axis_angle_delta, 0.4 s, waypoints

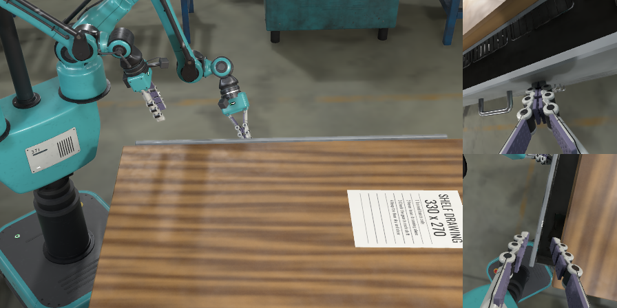R 368 256 235, 13 29 -95, 77 -63 -9, 41. L 508 480 70, 62 -14 -78, -59 -73 -34, 0. Camera 1751 -562 1356, -61 48 -63, 64 77 -3

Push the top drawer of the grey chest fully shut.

right position: 0.0 0.0 0.0; rotation: 0.70 0.69 0.20 0.1
left position: 4.5 -3.7 0.1; rotation: -0.57 -0.74 -0.35 0.9; gripper: 0.0
